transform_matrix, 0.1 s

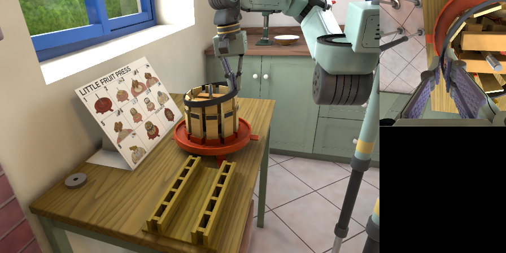R 495 -44 992, -12 -1 -99, 99 0 -12, 6. Base. Camera 329 721 1259, 35 -82 -46, -93 -36 -7
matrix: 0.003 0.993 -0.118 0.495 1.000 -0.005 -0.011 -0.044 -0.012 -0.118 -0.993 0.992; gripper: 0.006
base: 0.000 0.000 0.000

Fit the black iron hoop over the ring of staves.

matrix: 0.003 0.994 -0.110 0.495 1.000 -0.004 -0.011 -0.044 -0.011 -0.110 -0.994 0.985; gripper: 0.000
